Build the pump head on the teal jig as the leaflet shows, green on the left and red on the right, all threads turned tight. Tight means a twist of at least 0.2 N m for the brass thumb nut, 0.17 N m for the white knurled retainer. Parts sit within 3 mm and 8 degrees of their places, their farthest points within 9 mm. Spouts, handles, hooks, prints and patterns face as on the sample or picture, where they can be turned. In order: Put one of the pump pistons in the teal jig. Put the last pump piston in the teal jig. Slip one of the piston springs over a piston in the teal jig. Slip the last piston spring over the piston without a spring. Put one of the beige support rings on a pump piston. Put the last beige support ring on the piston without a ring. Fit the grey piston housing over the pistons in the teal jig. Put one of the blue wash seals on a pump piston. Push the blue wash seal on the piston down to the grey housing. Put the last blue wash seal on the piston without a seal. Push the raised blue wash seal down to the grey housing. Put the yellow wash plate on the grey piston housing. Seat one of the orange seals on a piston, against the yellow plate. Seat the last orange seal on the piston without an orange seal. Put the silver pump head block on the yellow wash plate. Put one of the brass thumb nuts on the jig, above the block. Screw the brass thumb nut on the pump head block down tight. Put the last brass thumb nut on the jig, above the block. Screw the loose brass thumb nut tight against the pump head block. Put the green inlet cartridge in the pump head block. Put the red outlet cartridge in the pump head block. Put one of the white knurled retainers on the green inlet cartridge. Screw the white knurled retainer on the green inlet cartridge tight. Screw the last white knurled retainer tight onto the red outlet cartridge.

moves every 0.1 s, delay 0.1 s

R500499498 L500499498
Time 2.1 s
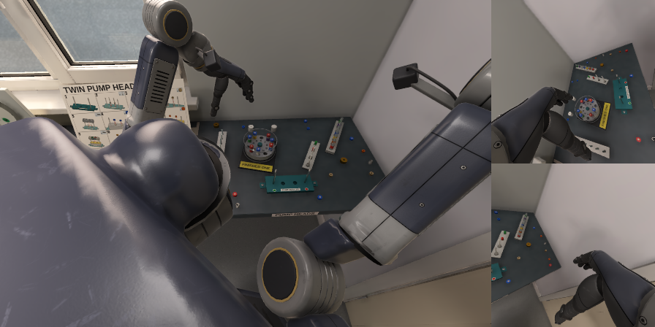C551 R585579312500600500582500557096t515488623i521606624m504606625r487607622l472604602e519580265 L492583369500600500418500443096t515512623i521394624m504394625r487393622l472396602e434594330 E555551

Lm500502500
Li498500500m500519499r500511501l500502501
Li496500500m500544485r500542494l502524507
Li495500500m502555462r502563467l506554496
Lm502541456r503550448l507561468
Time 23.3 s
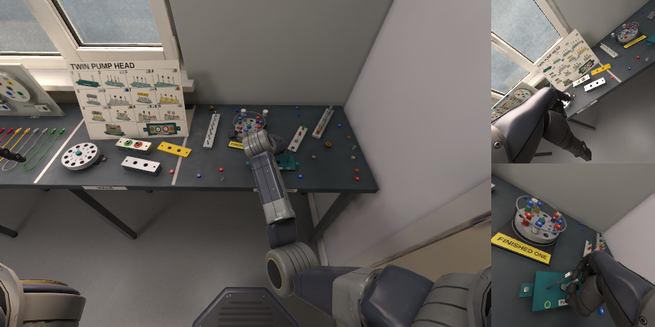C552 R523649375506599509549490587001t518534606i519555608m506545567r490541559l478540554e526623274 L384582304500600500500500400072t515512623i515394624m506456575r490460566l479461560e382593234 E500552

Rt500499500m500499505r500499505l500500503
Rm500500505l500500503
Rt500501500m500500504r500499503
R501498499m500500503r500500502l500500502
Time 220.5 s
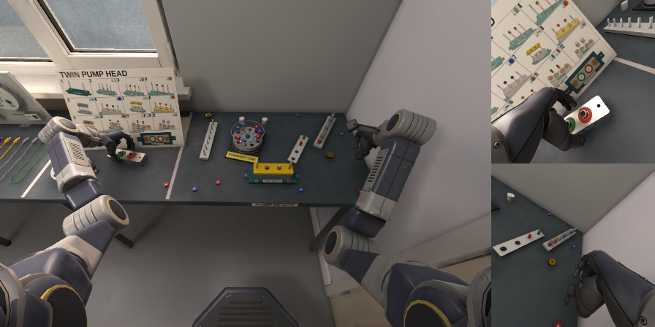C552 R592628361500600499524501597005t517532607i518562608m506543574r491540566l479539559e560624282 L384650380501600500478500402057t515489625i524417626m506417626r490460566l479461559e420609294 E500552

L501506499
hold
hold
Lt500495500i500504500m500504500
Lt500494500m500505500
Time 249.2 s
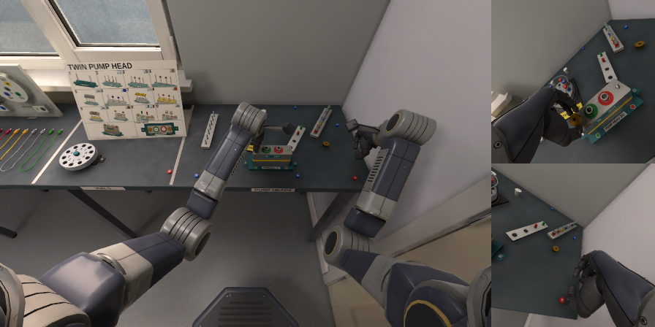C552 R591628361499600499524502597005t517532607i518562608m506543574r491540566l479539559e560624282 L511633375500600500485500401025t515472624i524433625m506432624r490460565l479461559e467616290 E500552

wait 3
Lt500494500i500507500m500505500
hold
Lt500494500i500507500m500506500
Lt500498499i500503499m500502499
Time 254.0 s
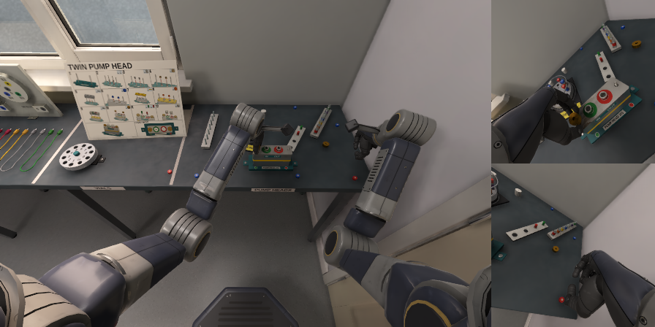C552 R592628361499600499524502597005t517532607i518562608m506543574r491540566l479539559e560624282 L511634375500600500493500400025t516473625i524433626m507433625r491460560l479460554e467616290 E500552

L499499499500445501500l500502503
L500498499500446501500r499499503
L499498499501454501500r499500502l500500502
L499498499501462501500r499500502
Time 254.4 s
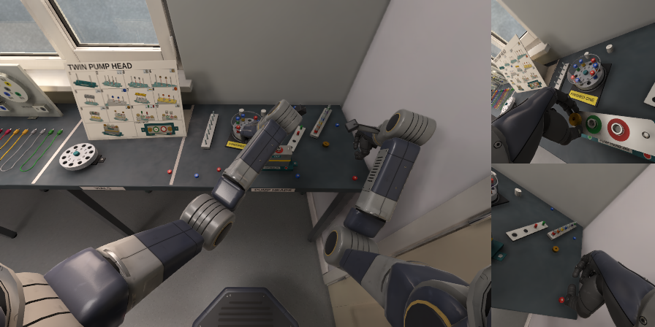C552 R591628361499600499524502597005t517532607i518562608m506543574r491540566l479539559e560624282 L511634375501600500572500430025t515473625i524433626m507433625r490459564l479462557e483603295 E500552

L498499499500467501500
L499498498500479500500r500500501l500499501
L498499498500492500500
Ll501500501
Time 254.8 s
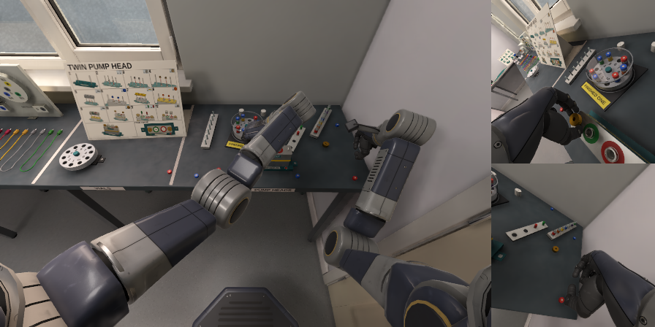C552 R591628361499600499524502597005t517532607i518562608m506543574r491540566l479539559e559624282 L511634375500600500590500457025t515473625i524433626m507433625r490459566l478461558e489591299 E500552

hold
L499499499
Ll500500501
Lt500494500i500507500m500505500
hold
L499499499500507500500t500499500i500507500m500505500
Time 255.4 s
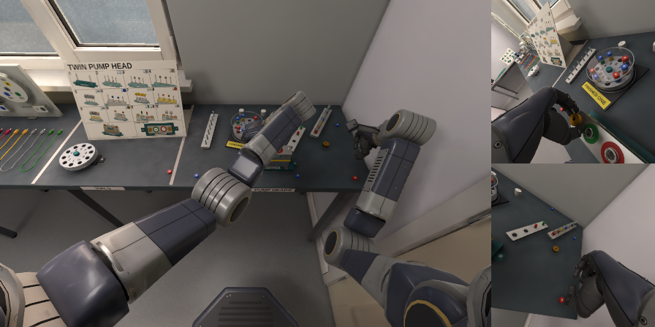C552 R591628361499600499524502597005t517532607i518562608m506543574r491540566l479539559e560624282 L511634375500600500590500457021t515472625i524436626m507436626r490460566l479461560e489590299 E500552

L499500499500520500500t501495499i499503499m500501499
L499500498500531500500t501490497i499505498m500503498r500500499l500499499
L499500498500537499500t501485496i499506498m500504498r500500497l501500497
L499500499500544499500i499507498m500505498l501500497
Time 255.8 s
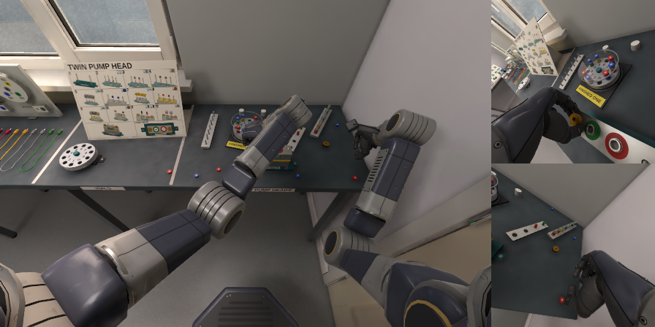C552 R591628361499600499524502597005t517532607i518562608m506543574r491540566l479539559e560624282 L511634375500600500575500434019t515471625i524438626m507437625r490460566l479461559e484601295 E500552

L499500499500551500500r500500497l501499497
L499500499500554500500r500500497l501499497
L499500499499555499500
L499499499499555499500r500500497l500500498e473507503
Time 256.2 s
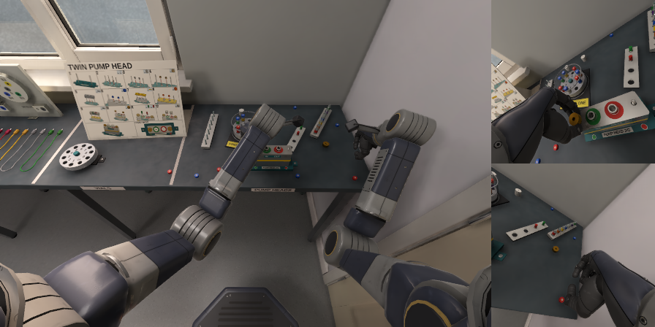C552 R591628361499600499524502597005t517532607i518562608m506543574r491540566l479539559e560624283 L511634375500600500513500401018t515470625i525438626m507437625r490460562l479460556e472615290 E500552

L499499499500555499500
L499500499500555499500r500499497l500500498
L499499499500548499500t500491498i499505499m500503499r500500499
L499499499500527499500t500498500i500501500m500501500r500500501l500500501
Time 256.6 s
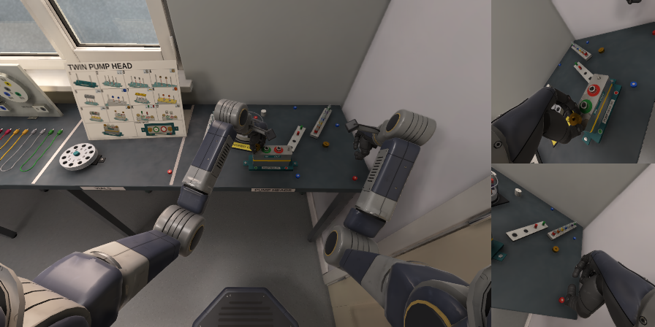C552 R592628361499600499524501597005t517532607i518562608m506543574r491540566l479539559e560624282 L511634375500600500429500429018t515470625i525438626m507437625r490459558l479460553e461613295 E500552

L500499499500502500500t500501500i500499500m500499500
L500499498500474500500t500502500i500497500m500497500
L499500498500454501500t500503500i500496500m500496500
L499500499500446501500
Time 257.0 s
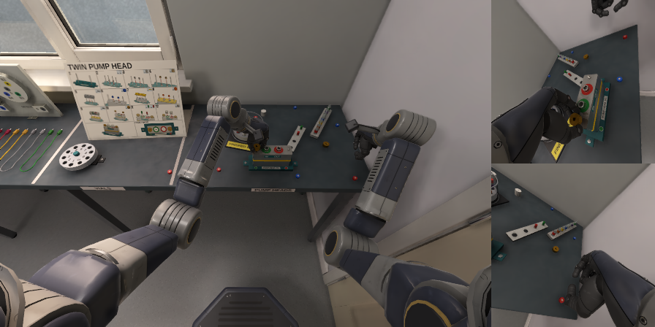C552 R592628361499600499524502597005t517532607i518562608m506543574r491540566l479539559e560624282 L511634375500600500438500421023t515473625i525436626m507434625r490459560l478460554e463616292 E500552

L500499499500445501500
L500499499501445501500t500500499i499498499m500501500r500500502l500500502
L500499500501445501500t500499499i499499499r500500504l500500503
L499499500501444501500i499500499r500500504
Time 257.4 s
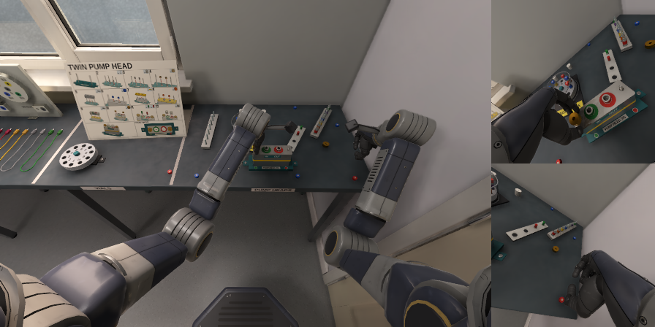C552 R591628361499600499524502597005t517532607i518562608m506543574r491540566l479539559e560624282 L511634375501600500515499401027t515474625i524433626m507433625r490460561l478460555e473613291 E500552

L499498499501447501500r500500502
L499498498500455501500t500499500r500500502l500500502
L499498499500462501500r500500502
L498498499500468501500t500496500i500503500m500504500l501501502
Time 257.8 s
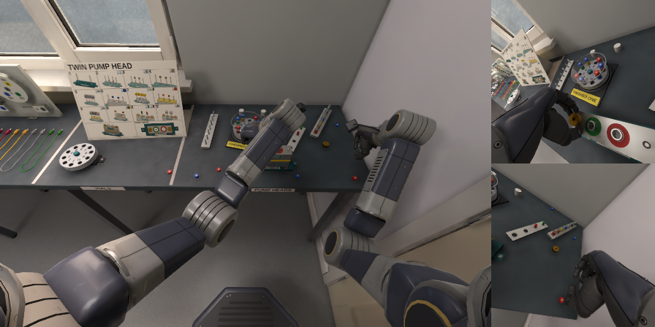C552 R591628361499600499524501597005t517532607i518562608m506543574r491540566l479539559e559624282 L511634375501600500577499436025t515473624i524433625m507434625r490460565l478460558e485598297 E500552

L499498498500481501500t499500500i500504500m500505500
L498499498500496500500t500501500i500504500m500505500
L499500499500514499500i500504500m500500499
L499500499500527499500i500505500
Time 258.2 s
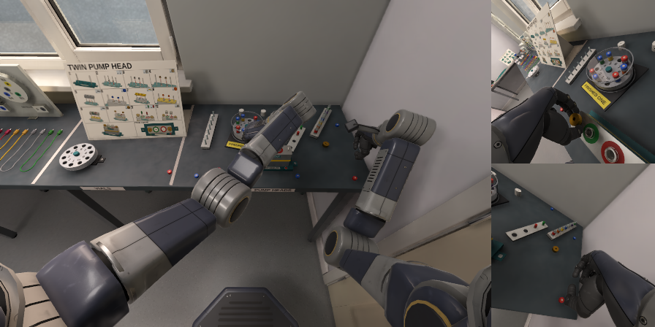C552 R591628361499600499524502597005t517532607i518562608m506543574r491540566l479539559e559624282 L510634375500600500588500453022t515474624i524437625m507437626r490460566l479461559e487595298 E500552

L499500498500534500500t500498500i500501500m500502499
L500500498500541500500t500493499i499502499m499505499r500500499l500500499
L500500498500549499500t500489498i499504499m499506499r500500497l500500497
L500500498500554499500t500492498i499504499l501500497
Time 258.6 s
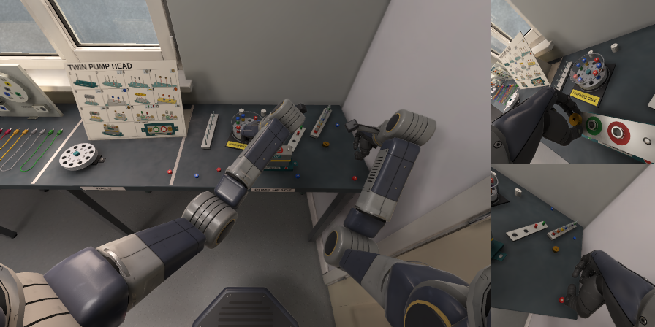C552 R591628361499600499524502597005t517532607i518562608m506543574r491540566l479539559e560624282 L511634375500600500549500413020t516472624i524437626m506437625r490460565l479461559e476611291 E500552

L499500499500555500500i499505498m500505498r500500497
L499500499500555500500t500492498i499506498m500506498r500500497l501499498
L500499498500555499500t500490497m500506498l500500498
L499499498499555499500r500500497l500500498
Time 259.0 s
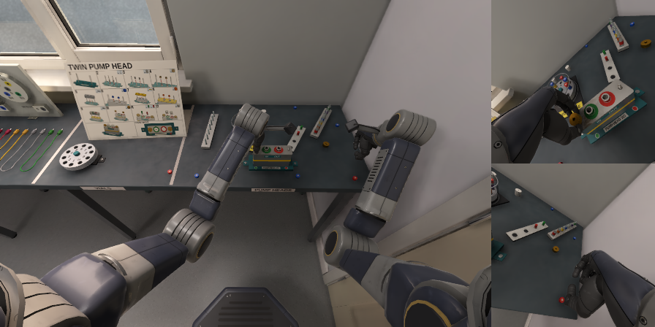C552 R592628361499600499524502597005t517532607i518562608m506543574r491540566l479539559e560624282 L511634375500600500470500405019t516471624i523437625m506438625r490460562l479461555e465617290 E500552

L499499498499553499500t500492498i500505499m500505498l500500498
L499499498500536499500t500497499i500502499m500502499r500500499l500499500
L499499499500513499500t500501500i500499500m500499500r500500502l500500501
L500499498500485500500t500502500i499498500m500498500r500500502
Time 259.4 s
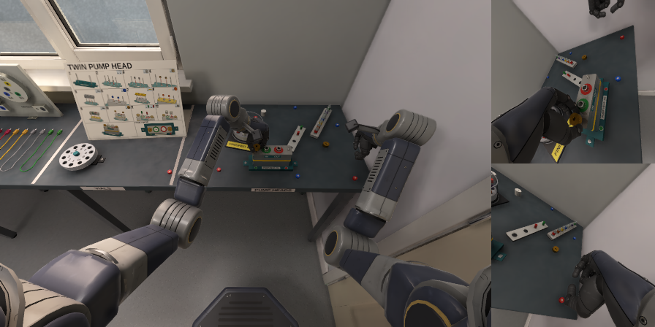C552 R592628361499600499524502597005t517532607i518562608m506543574r491540566l479539559e560624282 L511634375500600500421500438019t516472624i524437625m506438625r491460559l479460554e462613295 E500552

L500499498500460500500t500502500i499498500m500498500
L500500498500448501500t500501500
L499500499500445501500i500499500
L499499500501445501500t500499500
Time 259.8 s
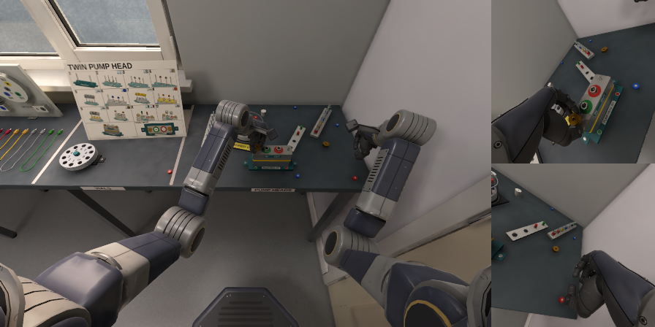C552 R592628361499600499524501597005t517532607i518562608m506543574r491540566l479539559e560624282 L511634375500600499457500410024t516474624i523435625m506435625r491460561l479461555e465616291 E500552

L499499500501445501500
L499499499500445501500
L499498499500445501500
L499498499501451502500
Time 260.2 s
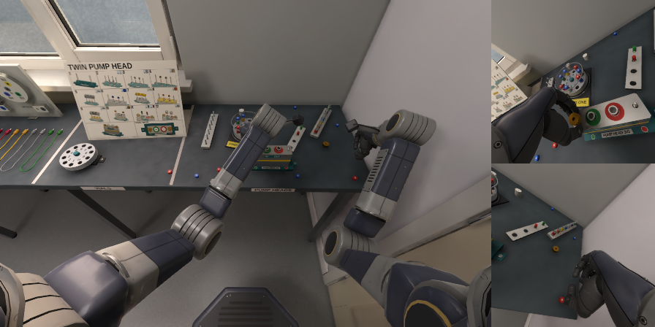C552 R591628361499600499524502597005t517532607i518562608m506543574r491540566l479539559e560624282 L511634375501600499537499407023t516473624i523434625m506435625r491460561l479461555e476612291 E500552

L499498499501460502500
L498498499500465501500
L498498498500475500500
L498499498500489500500
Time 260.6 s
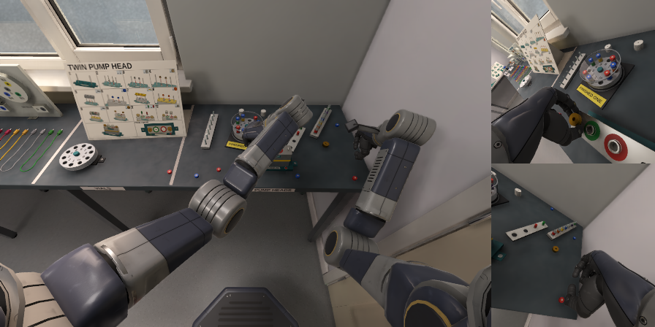C552 R591628361499600499524501597005t517532607i518562608m506543574r491540566l479539559e559624282 L511634375500600500588500452023t516473624i523434625m506435625r491460561l479461555e488592299 E500552

L499500498500497500500
L499499499
hold
Lt499500500i501501500r500500502l500500502
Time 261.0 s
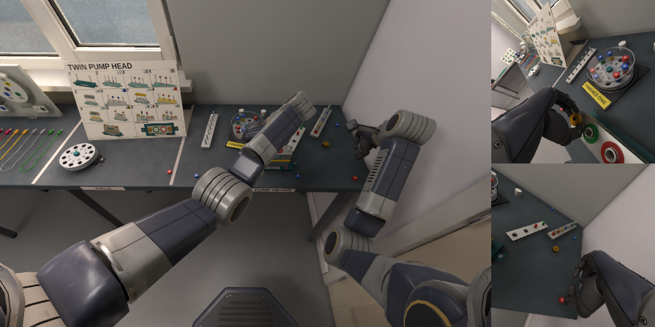C552 R591628361499600499524501597005t517532607i518562608m506543574r491540566l479539559e560624282 L511634375500600500590500457023t516473624i523434625m506435625r491460561l479461555e489590299 E500552

Lt499496500i501505500m501505500r499500505l500500505
L498499498500501500500
L499499499500510499500t499500500i500506500m500499500
L499500499500523499500t500497499i499502499m500501499
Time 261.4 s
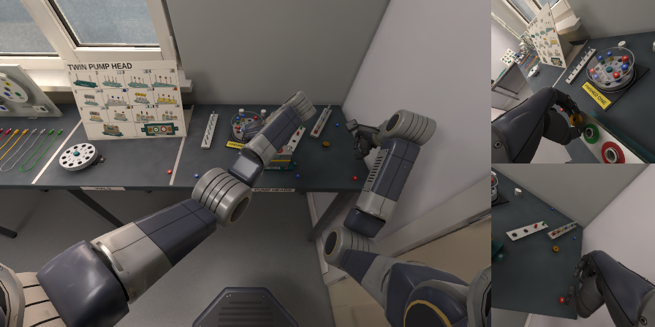C552 R591628361499600499524502597005t517532607i518562608m506543574r491540566l479539559e560624282 L511634375500600500589500455020t515473625i524437626m507437626r490460566l478461559e489590299 E500552

L499500498500531500500t500492498i499503499m499504498r500500498l501500498
L499500498500538500500t501487497i499504498m500507498r500500497
L499500499500546499500t500490497m500505498l501500497
L499500498500552499500t500489497i499506498m500505498r500500497l501500497
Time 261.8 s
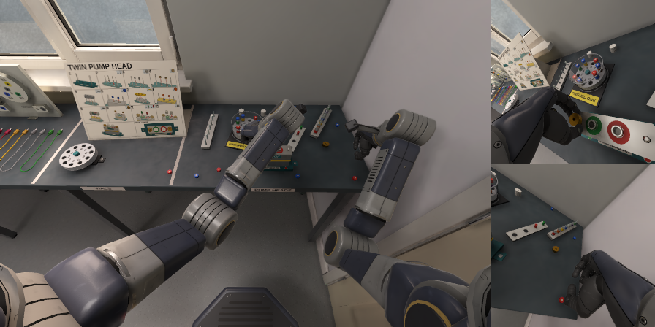C552 R591628361499600499524502597005t517532607i518562608m506543574r491540566l479539559e560624282 L511634375500600500548500412019t516471624i524437625m506437625r490460564l479461558e478609292 E500552

L499500498500555499500m500506498r500500497
L500500499500555500500r500500497l500500498
L500500499500555500500r500500497l500500498
L499499499499555499500
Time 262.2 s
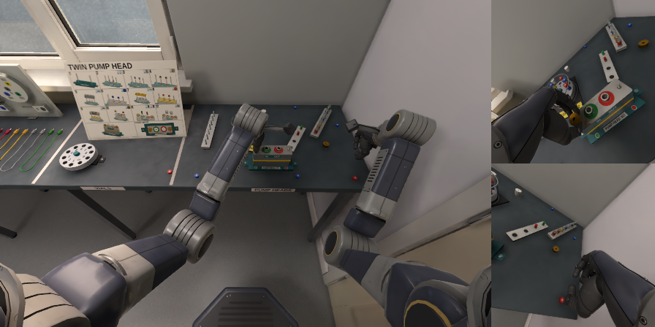C552 R592628361499600499524502597005t517532607i518562608m506543574r491540566l479539559e560624282 L511634375500600500468500405019t515471624i524437625m506437625r490460560l479461555e467617290 E500552

L499499499499555499500t500491498m500506498r500499497l500499498
L499499499500544499500t500495499i499503499m500503499r500500499l500500499
L499499499500523499500t500499500i500501500m500501500r500500501l500500501
L499499498500496499500t500501500i500498500m500498500
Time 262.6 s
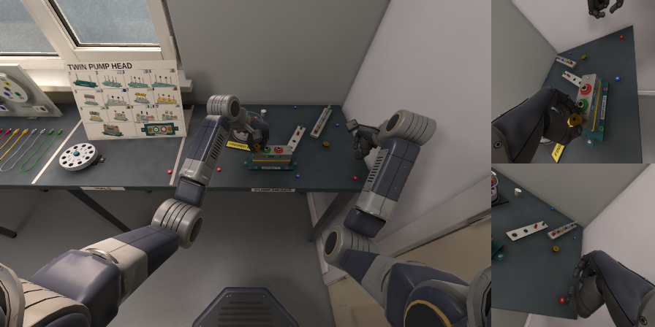C552 R592628361499600499524502597005t517532607i518562608m506543574r491540566l479539559e560624282 L511634375500600500420500440020t516472624i524437625m507437625r490460559l478460553e462613296 E500552

L499500498500469500500t500501500i500498500m500497500
L499500498500452501500
L500499499500446501500i500499500
L500499500501445501500t500499500
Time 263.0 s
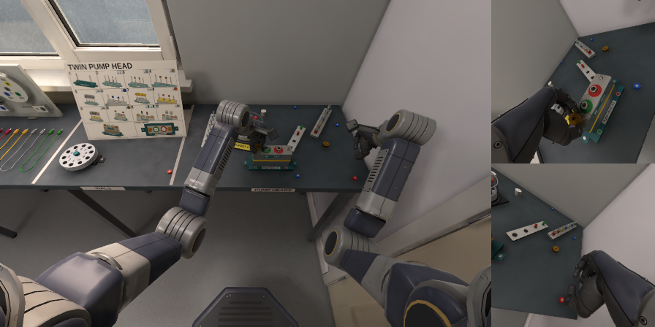C552 R592628361499600499524501597005t517532607i518562608m506543574r491540566l479539559e560624282 L511634375500600499468499405024t516473624i524435626m507434626r490460560l478460554e466617290 E500552

L499499500501445501500
L499499499501445501500i500499500r500500502l500500501
L499498499501444501500m500499500
L499498499500448501500i500499500
